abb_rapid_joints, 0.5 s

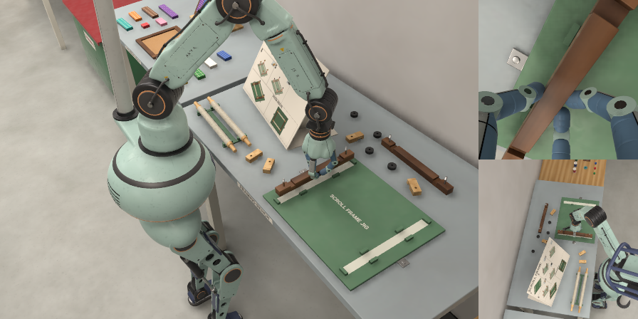R joints 43 35 114 12 30 37, 322 -298 54, 0 6 -100, 0 -100 -6, 20, tips 0 -24 147, 10 11 143, -10 11 143. Torso joints 314. Base. Camera -331 -1119 1047, 33 67 -66, 85 -51 -10
MoveAbsJ [43.3,34.6,114.3,11.5,30.3,36.6], vmax, fine, tool0;
g_MoveTo 19.9;
Set_thumb [0.0,-24.0,147.0];
Set_index [10.4,10.7,143.1];
Set_middle [-10.5,10.7,143.2];
Set_torso [314.2];
Set_base [0.0,0.0,0.0];

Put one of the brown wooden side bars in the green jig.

MoveAbsJ [43.3,35.9,112.8,9.4,32.0,38.4], vmax, fine, tool0;
g_MoveTo 5.0;
Set_thumb [0.0,-9.7,140.9];
Set_index [5.7,2.7,139.2];
Set_middle [-6.3,2.2,139.9];
Set_base [-0.2,0.2,0.0];
